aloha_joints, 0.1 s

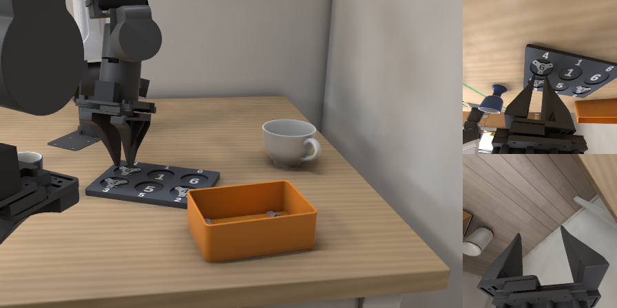R joints 0 24 74 81 89 1, 398 -297 127, 2 1 -100, 1 100 1, 75. L joints 39 -12 135 42 79 -37, 234 151 30, 6 -30 -95, 98 22 -1, 18. Camera 742 -515 363, -41 84 -36, 89 45 2
[0.676, -0.202, 2.363, 0.738, 1.373, -0.649, 0.24, 0.003, 0.418, 1.290, 1.417, 1.562, 0.013, 1.00]

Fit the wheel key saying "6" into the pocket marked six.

[0.676, -0.198, 2.373, 0.724, 1.373, -0.649, 0.24, 0.003, 0.418, 1.290, 1.417, 1.562, 0.013, 1.00]
